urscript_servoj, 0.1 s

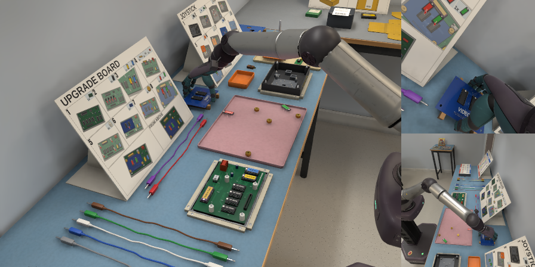R joints 12 60 -27 50 52 45 -48, 755 -231 23, 0 0 -100, 100 1 0, 88, tips 15 -4 124, 21 99 125, 4 99 125, -12 99 121, -27 94 107. Torso joints 596. Base. Camera 276 859 693, 33 -75 -57, -92 -39 -3
servoj([0.2070, 1.0485, -0.4731, 0.8758, 0.9141, 0.7928, -0.8422])
rq_move(22)
set_thumb([0.015, -0.004, 0.124])
set_index([0.021, 0.099, 0.125])
set_middle([0.004, 0.099, 0.125])
set_ring([-0.012, 0.099, 0.121])
set_little([-0.027, 0.094, 0.107])
set_torso([0.596])
set_base([0.000, 0.000, 0.0000])

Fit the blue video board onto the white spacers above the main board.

servoj([0.2045, 1.0349, -0.4806, 0.8694, 0.9047, 0.8105, -0.8275])
rq_move(62)
set_thumb([0.014, 0.007, 0.125])
set_index([0.021, 0.093, 0.126])
set_middle([0.004, 0.097, 0.126])
set_ring([-0.012, 0.097, 0.121])
set_little([-0.028, 0.095, 0.107])
set_base([0.000, 0.000, 0.0001])
